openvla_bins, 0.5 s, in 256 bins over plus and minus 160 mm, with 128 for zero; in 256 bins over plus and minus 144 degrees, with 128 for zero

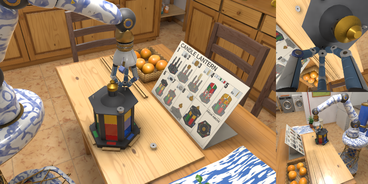R -50 -37 931, -2 79 61, -83 -36 43, 19, tips 0 -17 145, 16 9 145, -14 8 146. Base. Camera 763, 3 -79 -61

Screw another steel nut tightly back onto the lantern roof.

128 137 133 128 128 128 7 128 128 128 128 128 128 128 128 128 128 128 128
